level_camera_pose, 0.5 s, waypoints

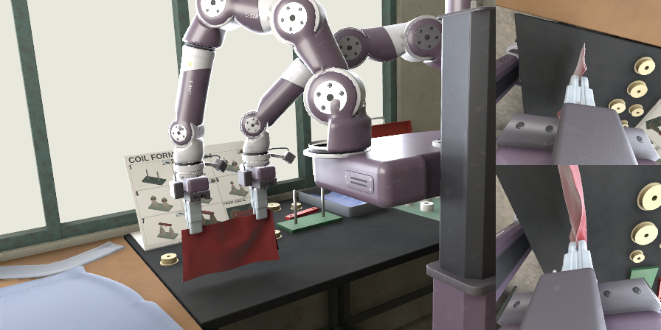R 10 317 1047, 0 100 -1, -51 1 86, 2. L -143 315 962, -1 100 1, -51 -1 86, 2. Base. Camera 460, -1 18 98, 100 7 0
R502579512500600499449501586002 L464579491499600501449499586002 B500500500

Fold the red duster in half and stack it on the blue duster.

R506571512501600500452501588001 L466570493499600501452499588000
